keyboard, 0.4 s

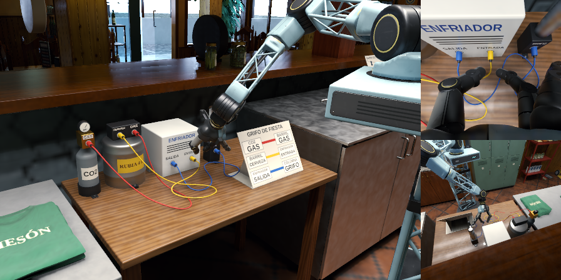R -18 584 1404, -32 81 49, 84 0 54, 21, tips 0 -23 176, 30 122 159, 0 21 178, -30 120 161. Base. Camera 716, 1 36 93, 100 -3 0

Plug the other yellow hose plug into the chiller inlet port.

esc
